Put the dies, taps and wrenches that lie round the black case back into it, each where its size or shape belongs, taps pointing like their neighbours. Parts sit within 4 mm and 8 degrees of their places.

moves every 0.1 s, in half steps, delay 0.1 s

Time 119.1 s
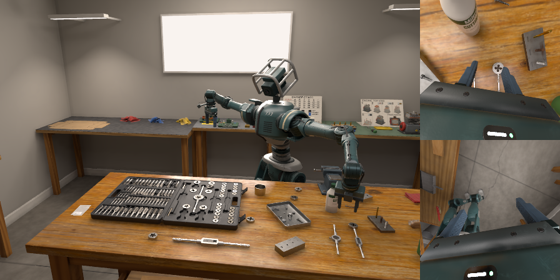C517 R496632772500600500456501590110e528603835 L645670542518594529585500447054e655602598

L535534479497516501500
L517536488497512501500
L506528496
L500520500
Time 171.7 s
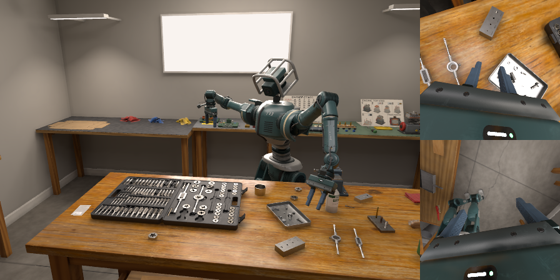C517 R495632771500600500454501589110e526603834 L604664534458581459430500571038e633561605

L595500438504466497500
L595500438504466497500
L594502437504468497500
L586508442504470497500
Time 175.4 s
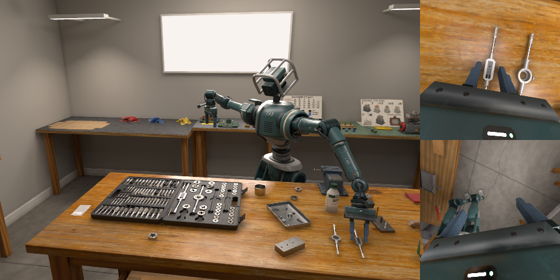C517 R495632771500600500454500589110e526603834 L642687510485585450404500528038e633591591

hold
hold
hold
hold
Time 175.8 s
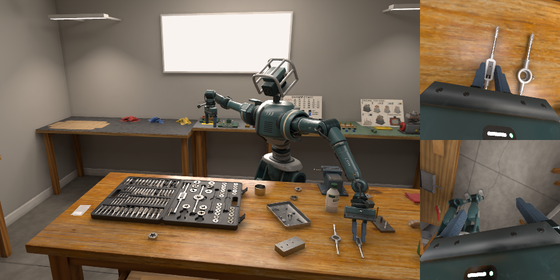C517 R495632771500600500454500589110e526603834 L642687510485585450404500528020e633591591

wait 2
L500490500e485494499
L500476500e483482503
L500454500
L499436502
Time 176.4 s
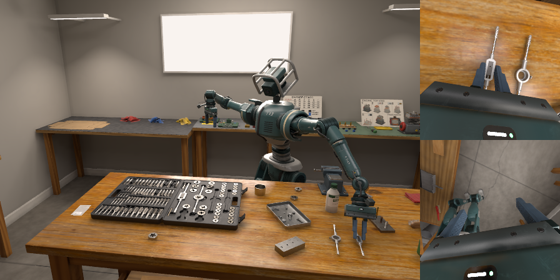C517 R495632771500600500454500589110e526603834 L642684510485585450404500528020e631590591

L499430502
L500434500
L500450500
L500470500
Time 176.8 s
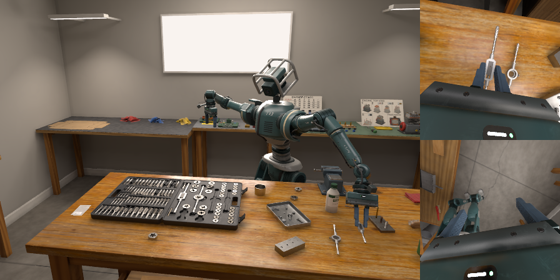C517 R495632771500600500454500589110e526603834 L642670510485585450404500528020e628580594

L500486500
hold
hold
hold
B500500496
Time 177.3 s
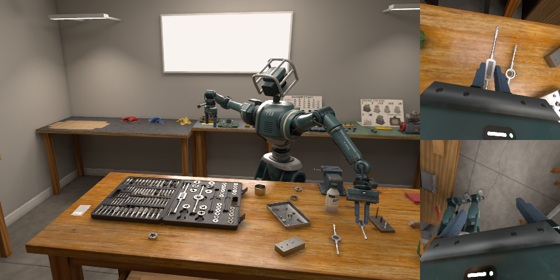C517 R495632771500600500454500589110e526603834 L642667510485585450404500528020e626577595

B500500485
B500500468
B501500453
B501501441
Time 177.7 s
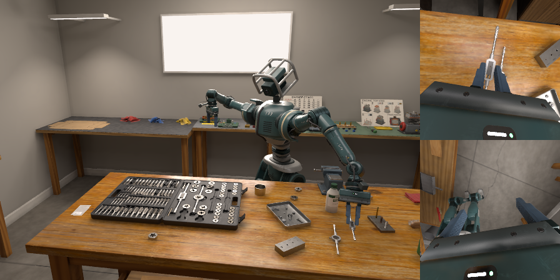C517 R500632780500600500462500593110e536603840 L624667507481585451407500537020e615578593

B501501434
B500501431
B500500433
B500500439
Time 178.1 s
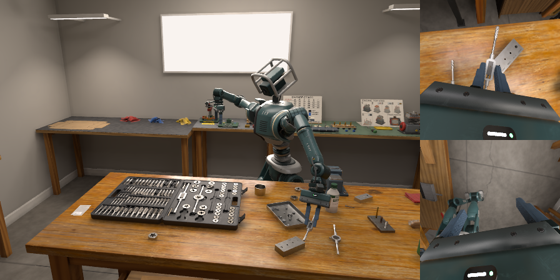C517 R512632797500600500479501598110e555603849 L585667507473585456415500553020e595578593

B501500450
B501501463
B500501479
hold
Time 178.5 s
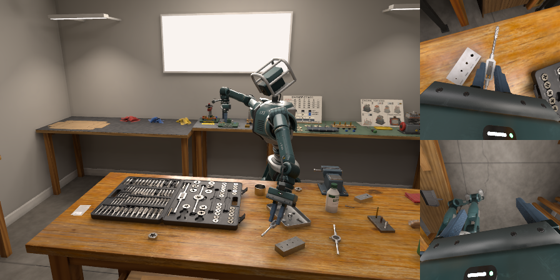C517 R523632809500600499493501600110e575603855 L555667511467585460423500564020e575578595

hold
hold
hold
hold
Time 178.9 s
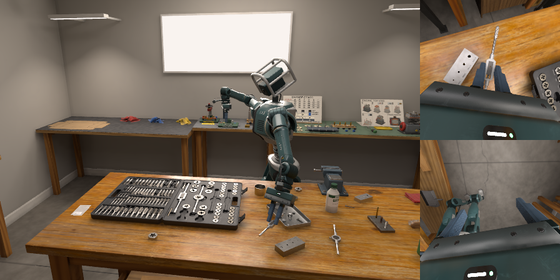C517 R523632809500600500493500600110e577603855 L554667511467585460423500564020e574578596

hold
L497490505
L493482514
L487482531500508500500
L480488546500516500500
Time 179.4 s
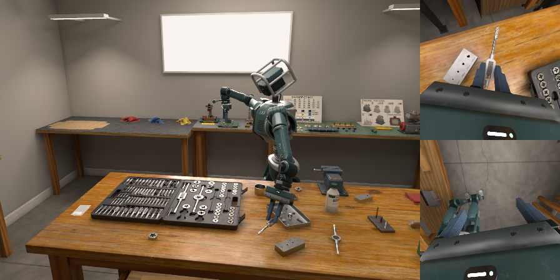C517 R523632809500600500493500600110e577603855 L554665513467585460423500564020e573575597

L479492548500524500500
L480496541500532500500
L483498539500538500500
L482500540500538500500e513492500
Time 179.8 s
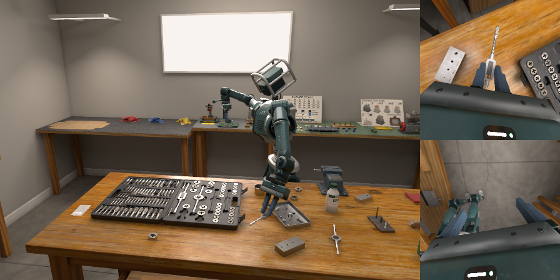C517 R523632810500600500493500600110e577603855 L549663522460585466436500577020e577569599

L480500541500538500500
L480500541500538500500
L481500539500538500500
L481498539500538500500
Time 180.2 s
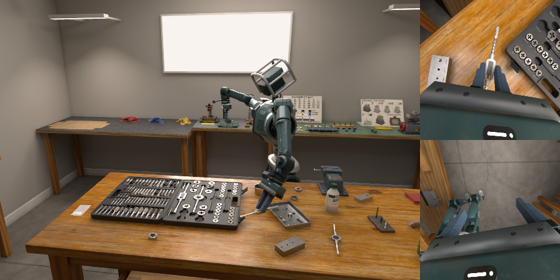C517 R523632809500600500493500600110e577603855 L545664531452585479460500592020e580567599

L481498539500536500500
L482500540500536500500
L482500540500538500500e496502500
L481500539500538500500
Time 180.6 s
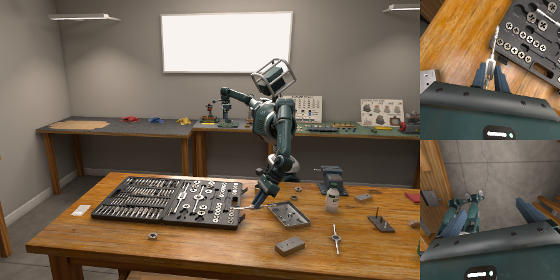C517 R523632809500600500493500600110e577603855 L540664541448585495491500600020e581567599

L481498539500538500500
L481500539500538500500
L481500539500536500500
L482500540501536498500
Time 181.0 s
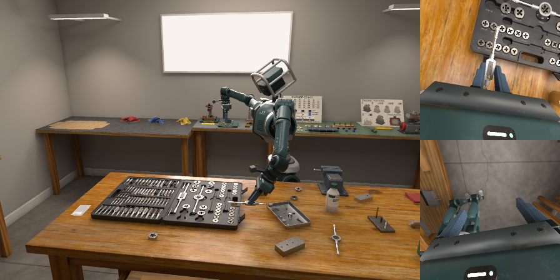C517 R523632809500600500493500600110e577603855 L536664549449585510520501598020e581568599

L482498540500538500500
L481498539500538500500e487504500
L480500541500538500500e483504503
L481500539500536500500e484504501
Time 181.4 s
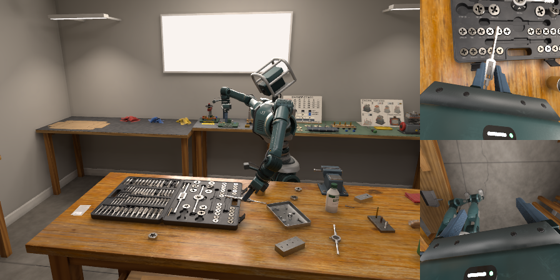C517 R523632809500600500493500600110e577603855 L532663557453585523544500590020e579568599

L481498539500536500500e486504502
L481498539500538500500e484506501
L481500539500538500500e483506503
L481500539500536500500e480504504
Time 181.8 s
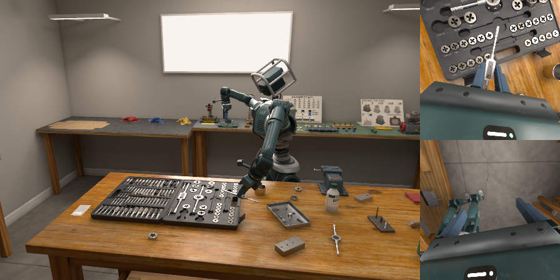C517 R523632809500600500493500600110e577603855 L528663566461585535567500574020e575569599

L482500540500536500500e479504505
L482498540500538500500e478504505
L481498539500538500500e478506505
L481500539500538500500e474506507
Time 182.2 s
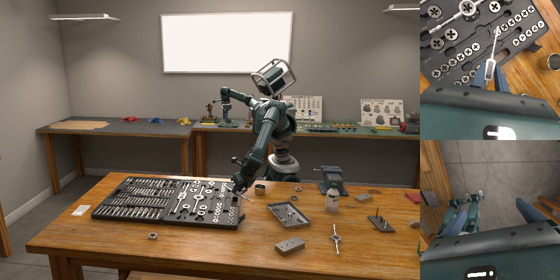C517 R523632809500600500493500600110e577603855 L523663575474585545587500549020e570571601

L481504539500536500500e471508508
L481506539500536500500e471508508
L481510539500538500500e471510510
L483512539500536500500e476514504
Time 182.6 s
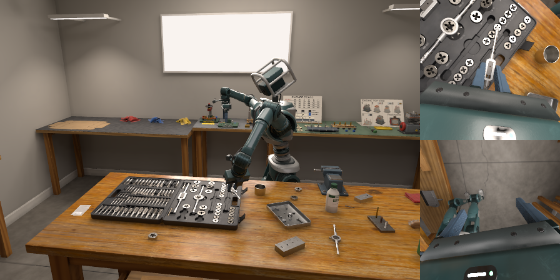C517 R523632809500600500493500600110e577603855 L519664583486585550596500526020e565572602

L486516533502532501500e487520496
L488518525502530501500e491524491
L491522518500526500500e491526491
L494522513500522500500e488522496
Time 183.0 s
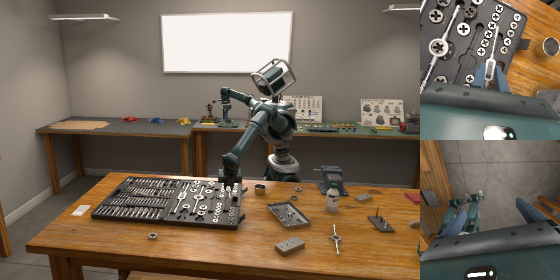C517 R523632809500600500493500600110e577603855 L516668590500585553600500501020e561576602

L496524507499518502500
L498524504499516502500
L500520500500510500500
L501516498
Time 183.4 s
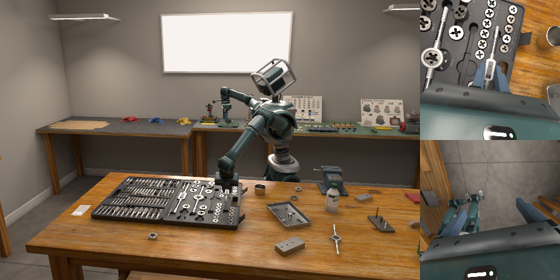C517 R523632809500600500493500600110e577603855 L515673592507585552599501486020e558581601

hold
L500502500
hold
hold
hold
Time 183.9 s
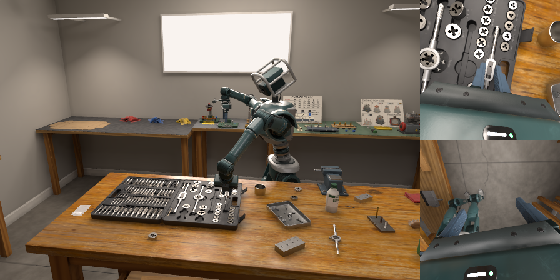C517 R523632809500600500493500600110e577603855 L515675592508585552599500484020e557582601

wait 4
L503508499
L504516497503500499500
L504520495504500497500
L504520497504500497500
L503516499503500499500
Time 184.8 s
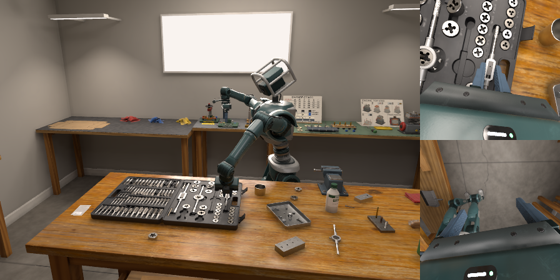C517 R523632809500600500493500600110e577603855 L516678591509584553599499484020e556585600

L500512500
hold
L500502500
hold
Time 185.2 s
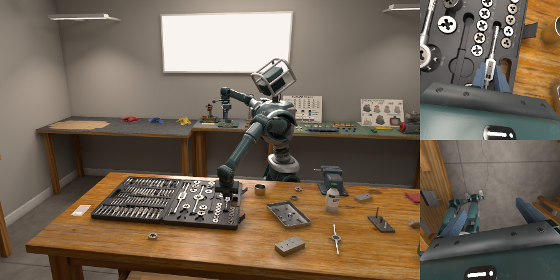C517 R523632809500600500493500600110e577603855 L516681591509584554599499484020e556588600

hold
L500500500500500500510
L500500500500500500509
hold
hold
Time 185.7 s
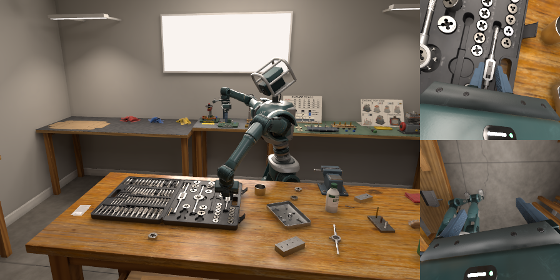C517 R523632809500600500493500600110e577603855 L516681591509584554599499484030e556588600

L500498500
L500486500500498500500
L503474499499496502500
L512468493499488502500
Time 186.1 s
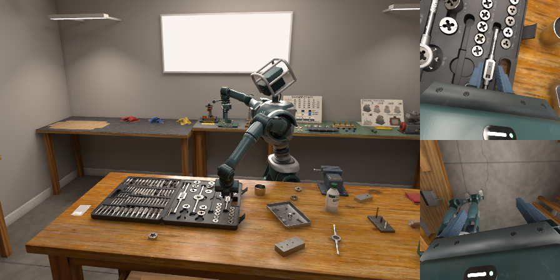C517 R523632809500600500493500600110e577603855 L516679591509584554599500485029e556587600

L523468485497478501500
L534474477496470500500e547458494
L542482474494466499500
L545488471494464499500
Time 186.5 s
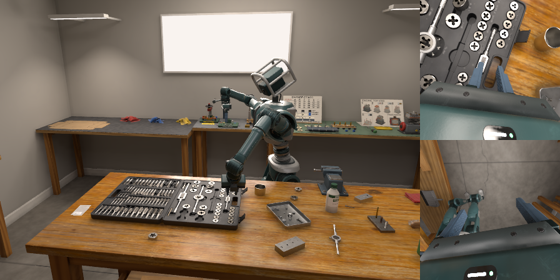C517 R523633809500600500493500600110e577603855 L522673587498585552600500503029e565579598

L548494470492464498500
L549498468492464498500
L546498469495464497500e534474503
L546498469495464497500e526476506
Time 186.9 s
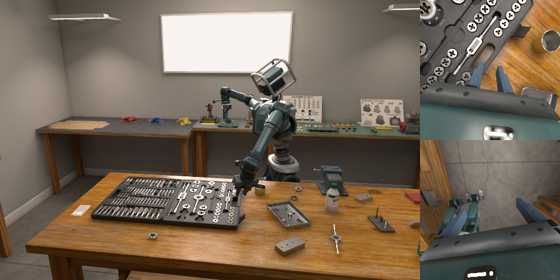C517 R523632809500600500493500600110e577603855 L532672581485588545595500530029e576572598

L547500467493464496500
L548500470493464496500
L548500470494464495500
L546500469494464495500
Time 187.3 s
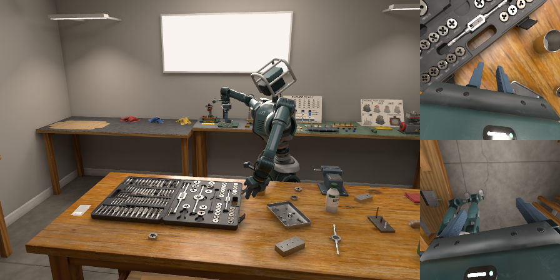C517 R523632809500600500493500600110e577603855 L544671574476591534582500558029e583566599

L546500469495464496500
L546500469495464496500
L547500467495464496500e508488506
L546500469496464494500
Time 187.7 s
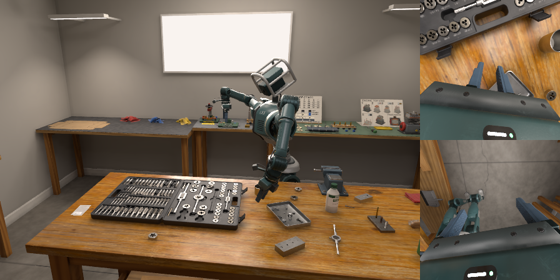C517 R523632809500600500493500600110e577603855 L553671568471593525565500576029e587564600

L548502470495464493500
L548502470496464494500
L548500470496464494500
L547500467497464492500
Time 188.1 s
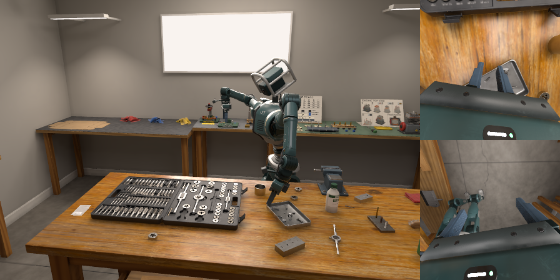C517 R523632809500600500493500600110e577603855 L565672561470595512539500592029e589562602

L546500469499464493500
L546500469499464493500
L546500469499464493500e493502501
L546500469499464493500e489504499
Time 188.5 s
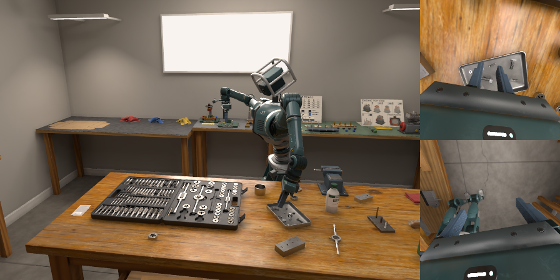C517 R523632809500600500493500600110e577603855 L575672554473596504512500599029e589562601

L546500469499464493500
L546500469499464493500
L548500470499464493500
L548502470502464492500
